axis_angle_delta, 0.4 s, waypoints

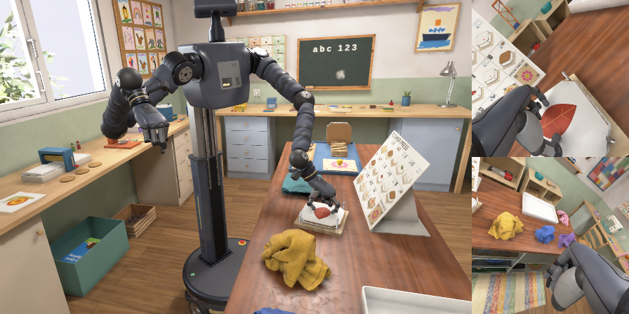R 341 -506 369, 1 1 -100, 100 0 1, 0, tips 21 44 80, 17 48 125, 6 43 74, -10 40 66, -22 39 60. L 578 7 37, 0 1 -100, -95 -32 0, 38, tips 15 -11 114, 15 -82 115, 6 -45 63, -10 -42 56, -22 -42 51. Base. Camera 1089 -900 629, -69 64 -34, 69 73 -5

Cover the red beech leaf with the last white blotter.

right position: 0.0 0.0 0.0; rotation: -1.00 -0.06 0.00 0.1; thumb: 0.0 0.0 0.0; index: 0.0 0.0 0.0; middle: 0.0 0.0 0.0; ring: 0.0 -0.1 0.1; little: 0.0 0.0 0.0
left position: -0.1 0.0 0.3; gripper: 4.1; thumb: 0.0 0.3 0.5; index: 0.0 -0.3 0.5; middle: 0.0 0.2 1.0; ring: 0.0 0.2 0.8; little: 0.0 0.1 0.5
base: 0.0 0.0 0.0
